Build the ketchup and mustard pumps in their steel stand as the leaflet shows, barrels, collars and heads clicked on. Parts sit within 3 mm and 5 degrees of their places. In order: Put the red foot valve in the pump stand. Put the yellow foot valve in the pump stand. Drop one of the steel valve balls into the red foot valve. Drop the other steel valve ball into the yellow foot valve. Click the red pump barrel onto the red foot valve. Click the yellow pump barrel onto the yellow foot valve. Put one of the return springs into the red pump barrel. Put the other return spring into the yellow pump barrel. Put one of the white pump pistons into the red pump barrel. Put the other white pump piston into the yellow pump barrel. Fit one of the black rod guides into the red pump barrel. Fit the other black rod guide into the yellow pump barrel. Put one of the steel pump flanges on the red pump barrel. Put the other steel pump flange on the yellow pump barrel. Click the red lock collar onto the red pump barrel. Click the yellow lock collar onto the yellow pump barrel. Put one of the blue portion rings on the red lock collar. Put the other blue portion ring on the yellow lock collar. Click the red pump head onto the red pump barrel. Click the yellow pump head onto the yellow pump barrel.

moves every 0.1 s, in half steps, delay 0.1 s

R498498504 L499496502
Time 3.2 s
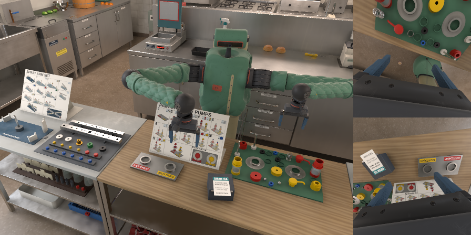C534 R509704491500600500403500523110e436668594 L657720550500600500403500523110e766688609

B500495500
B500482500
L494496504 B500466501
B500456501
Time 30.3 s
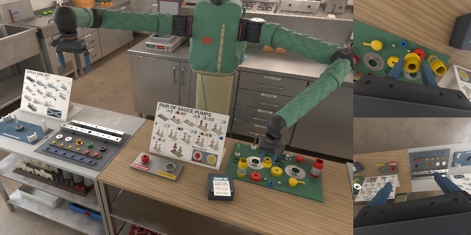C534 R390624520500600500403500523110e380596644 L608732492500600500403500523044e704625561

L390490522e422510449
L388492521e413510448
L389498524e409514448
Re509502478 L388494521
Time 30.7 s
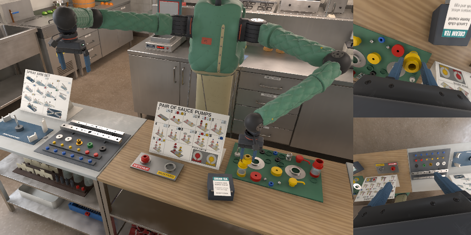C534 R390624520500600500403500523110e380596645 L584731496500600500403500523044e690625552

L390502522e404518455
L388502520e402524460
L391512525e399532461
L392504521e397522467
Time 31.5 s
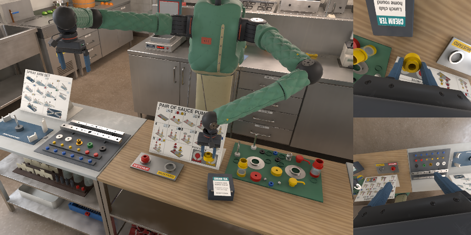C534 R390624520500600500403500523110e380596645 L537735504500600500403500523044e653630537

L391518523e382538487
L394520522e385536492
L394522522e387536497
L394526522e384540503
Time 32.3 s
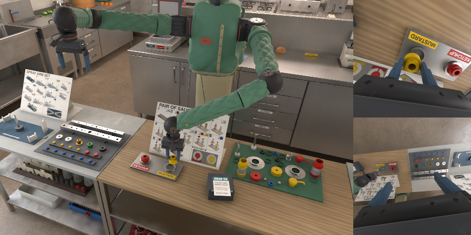C534 R390624520500600500403500523110e380596644 L494748512500600500403500523044e611642535

L492530503
L502512501
hold
hold
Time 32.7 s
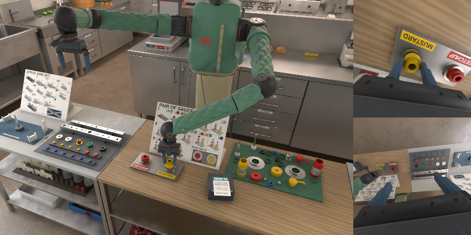C534 R390624520500600500403500523110e380596644 L491755512500600500403500523044e606648536

hold
hold
hold
L506496502
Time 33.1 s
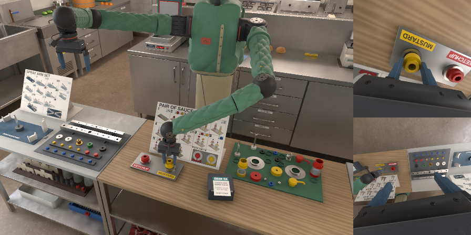C534 R390624520500600500403500523110e380596644 L491755512500600500403500523044e605648536

L508496501
hold
hold
hold
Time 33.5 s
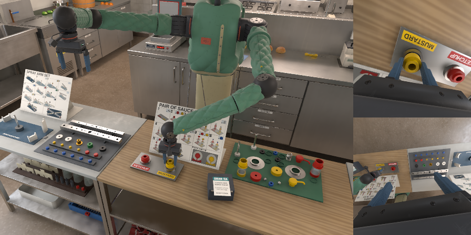C534 R390624520500600500403500523110e380596644 L492755512500600500403500523044e606648536

hold
L501500503
L502504501
L502506501
L502506501
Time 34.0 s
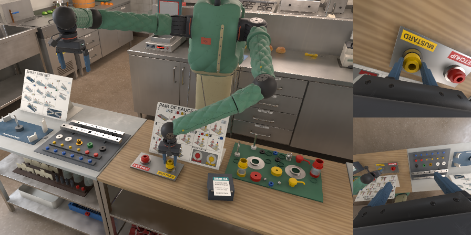C534 R390624520500600500403500523110e380596644 L491756512500600500403500523044e606649537

L502506501
L502506501e476514505
L502506501e476514505
L502506501e478514506
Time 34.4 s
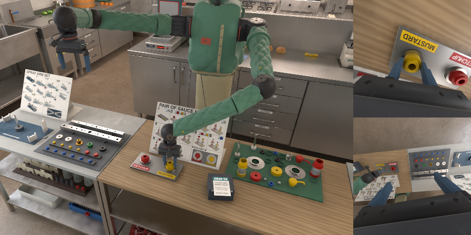C534 R390624520500600500403500523110e380596644 L491758512500600500403500523044e605650537

L504508502
L504506502
hold
L501498503
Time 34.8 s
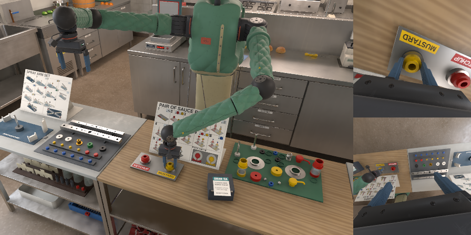C534 R390624520500600500403500523110e380596644 L491760512500600500403500523044e604650537

hold
hold
L504498502500500500514
hold
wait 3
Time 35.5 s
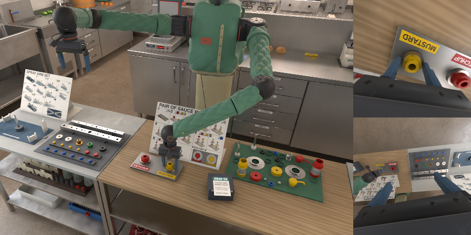C534 R390624520500600500403500523110e380596644 L491760512500600500403500523058e604650537

L501496503
hold
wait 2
L504478502
L509458499
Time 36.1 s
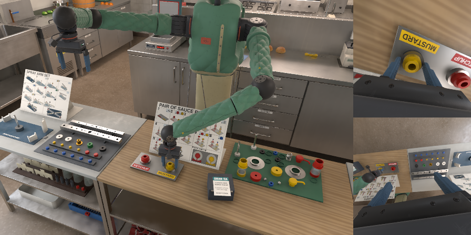C534 R390624520500600500403500523110e380596644 L491760512500600500403500523058e604650537

L528438494500502500500
L553432491500504500474e541464489
L581438487500506500500e563464489
L600452482500508500500e577474492
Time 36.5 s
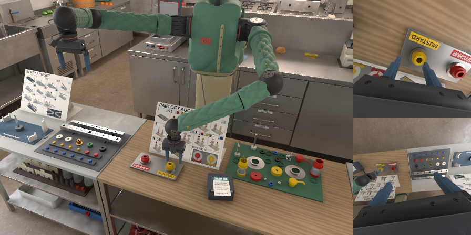C534 R390624520500600500403500523110e380596644 L498748511500600500403500525050e612644535

L612470480500508500500e585486498
L613478481500508500500e584490502
L614484479500508500500e587488505
L612484480500508500500e579492508
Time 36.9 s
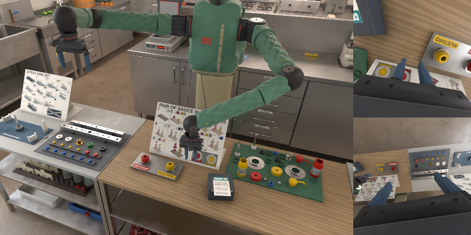C534 R390624520500600500403500523110e380596644 L521742507500600499405500531032e633637534

L614482479501508498500e585490513
L613482481501508498500e580490515
L613486481500508500500e577496518
L614482479500508500500e578492521
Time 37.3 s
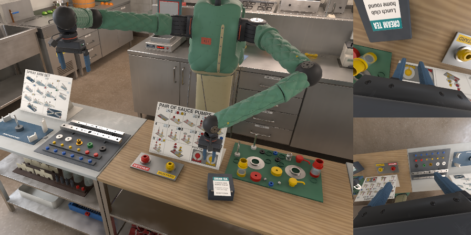C534 R390624520500600500403500523110e380596645 L544739502500600500407500536032e653633537

L614484479500508500500e575494524
L613488483502508501500e570494524
L614484479500508500500
L616488480501508498500
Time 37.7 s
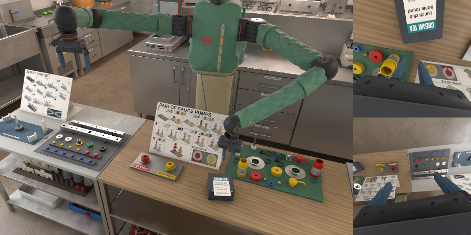C534 R390624520500600500403500523110e380596644 L568736498499600500409500542032e672629543

L610484480501508498500e564496533
L613488481500506500500e562496534
L616490480500508500500e561496536
L616494480500508500500e554496533
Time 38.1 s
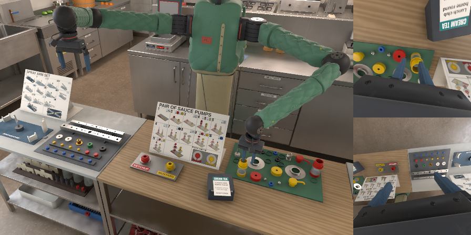C534 R390624520500600500403500523110e380595645 L591734494500600500411500547032e690626552

L614492479500508500500
L612496480500508500500
L612500480500508500500
L601512485501506498500e531510525
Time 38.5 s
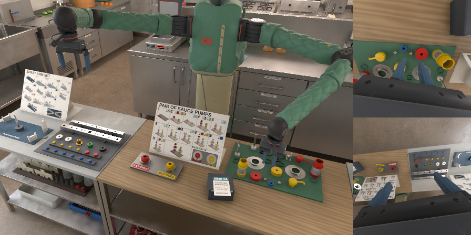C534 R390624520500600500403500523110e380597644 L615733489499600500415500552032e704625561

L580540489501506498500e508518507
L559570492e494528498
L530586495498502499500e478538485
L514586497e470544479
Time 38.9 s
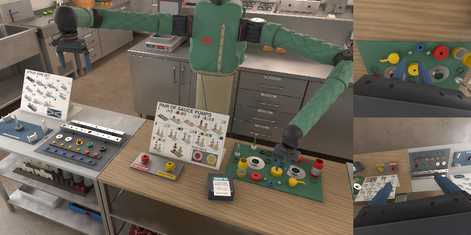C534 R390624520500600500403500523110e380596644 L630744487500600500416500555032e710628566

L504562502e470538479
L503538503500500500500e476524484
L502514501
L500502504
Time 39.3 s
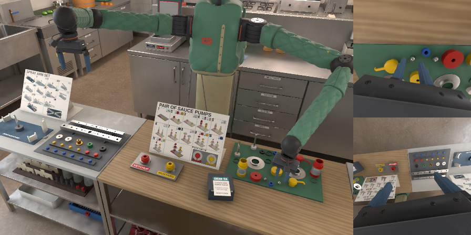C534 R390624519500600500403500523110e380596644 L631756486500600500417500555032e707634565

hold
hold
hold
hold
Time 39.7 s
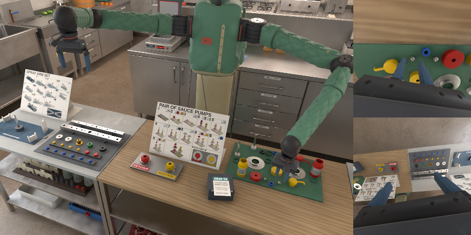C534 R390624520500600500403500523110e380596644 L631756487500600500417500555032e707634564

L499498502
hold
hold
hold
L499514502
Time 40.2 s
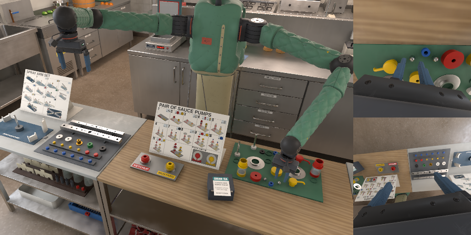C534 R390624520500600500403500523110e380597644 L631756486500600500417500555032e707634564

L499530502
L501534503
L502526501
L501514503
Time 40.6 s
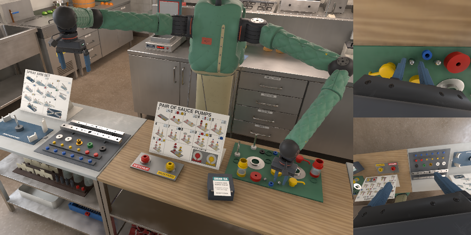C534 R390624520500600500403500523110e380597644 L631762486500600500417500555032e705637563

L501504503
hold
L501496503500500500475
hold
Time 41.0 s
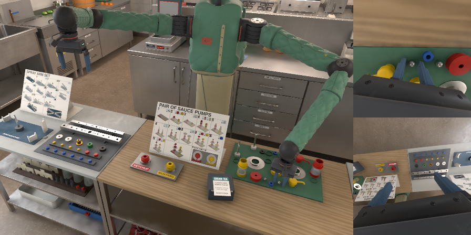C534 R390624520500600500403500523110e380596644 L631764487500600500417500555032e705638563

hold
hold
hold
hold
hold
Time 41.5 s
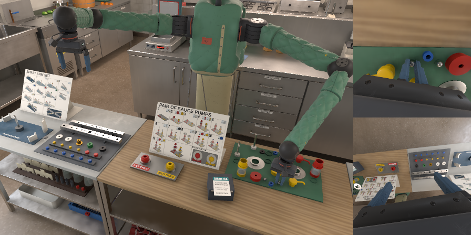C534 R390624520500600500403500523110e380597644 L631764487500600500417500555014e705638563

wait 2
L502478501
L502456501e499484497
L499424502e504472500
L496406505e506466500
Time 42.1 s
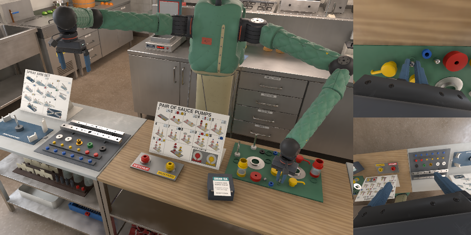C534 R390624520500600500403500523110e380596644 L631758487500600500417500555014e706636564

L483396506e504462500
L467398508500498500500e496468494
L441416513500496500500e478478480
L422440518500496500500e460488466
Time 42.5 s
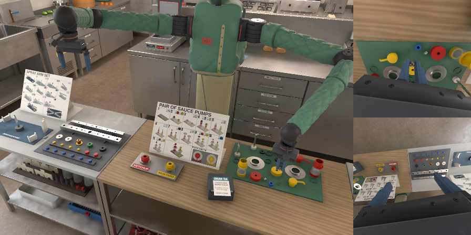C534 R390623520500600500403500523110e380597644 L626737488500600500416500554014e710627566

L402470523500496500500e445498456
L393488524500494500500e432504449
L391502525500494500500e423510445
L390504527500494500500e419512445
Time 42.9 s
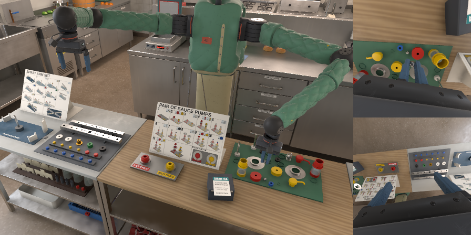C534 R390624520500600500403500523110e380596644 L605732492500600500414500551014e702625560

L392506527500494500500e419516450
L390506527499492502500e414518450
Re508500480 L387506528501494503500e408520450
L390508527502494501500e408524456
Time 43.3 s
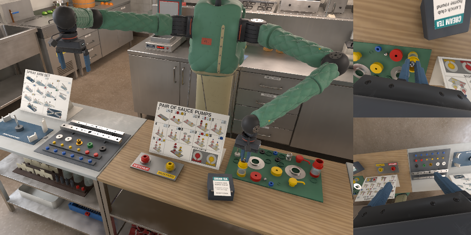C534 R390624520500600500403500523110e380597644 L582734497500600500412500547014e687626550

L390504527500494500500e403522458
L389512528499494502500e400524459
L391506525499494502500e402520465
L394506526500494500500e396528469
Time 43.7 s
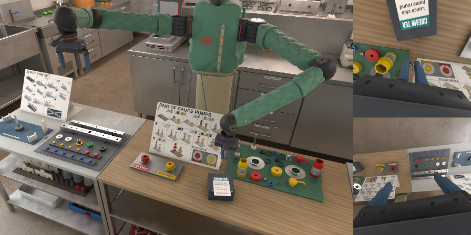C534 R390624520500600500403500523110e380596644 L558737502500600500410500543014e670629542

L389502528499494502500e393524472
L394510528497494501500e393528476
L394508528499494502500e392530480
L391504529500494500500e386528484
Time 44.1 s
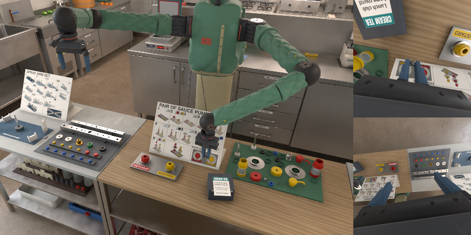C534 R390624520500600500403500523110e380596645 L535739507500600500408500539014e651632537

L394506528500492500500e388528489
L394506528499492502500e386526493
L393508530499494502500
L393506530499494502500
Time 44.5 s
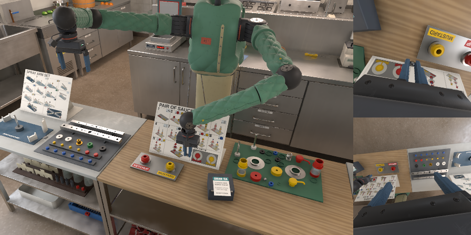C534 R390624520500600500403500523110e380596644 L511740513500600500406500534014e630635534

L393506530499494502500
L394506528497494501500e381528512
L390508531498494499500e374526518
L391506529500494500500e378530524
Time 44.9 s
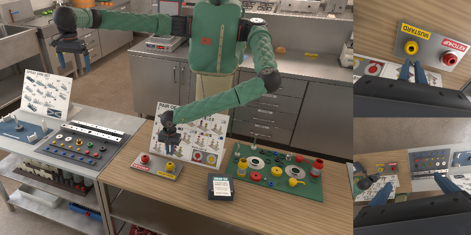C534 R390624520500600500403500523110e380596644 L488743518500600500405500530014e609640535

L391508529499494502500e382536530
L394512528499494502500e382538536
L405522526499494502500e391542540
L422528522e404544541
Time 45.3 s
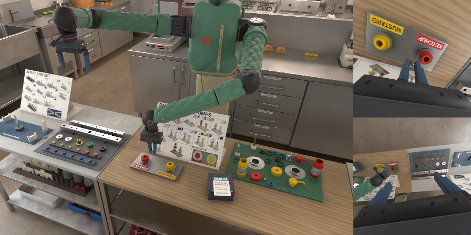C534 R390624520500600500403500523110e380596644 L465746524500600501403500525014e586644539

L451528515497498501500
L483524506497498501500
L499514502
L504502502
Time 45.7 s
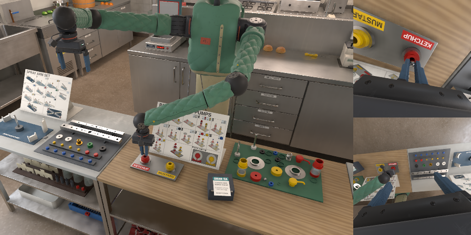C534 R390624520500600500403500523110e381596644 L456752526500600500403500523014e574650544

hold
hold
hold
hold
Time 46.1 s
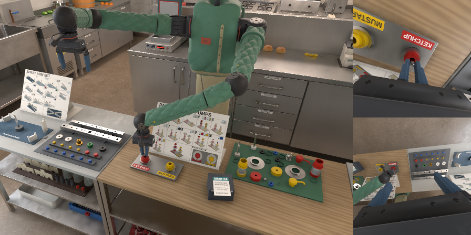C534 R390624520500600500403500523110e380596644 L456752526500600500403500524014e574650545

L504496502
hold
hold
hold
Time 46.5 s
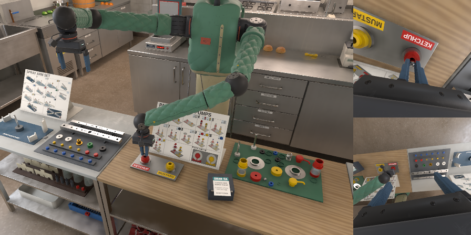C534 R390624520500600500403500523110e380596644 L456752526500600500403500524014e574650545

hold
hold
L502506501
L503514499500500500514
L504512502
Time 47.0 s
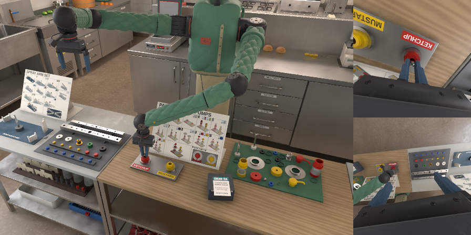C534 R390624520500600500403500523110e380596644 L456753526500600500403500524014e574651545

hold
hold
L502496501
hold
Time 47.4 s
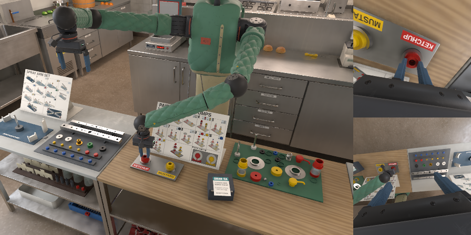C534 R390624520500600500403500523110e381596644 L456755526500600500403500524028e574652545

hold
hold
L515488500500498500500
L532478496500494500500
L561472488500488500500e542488482
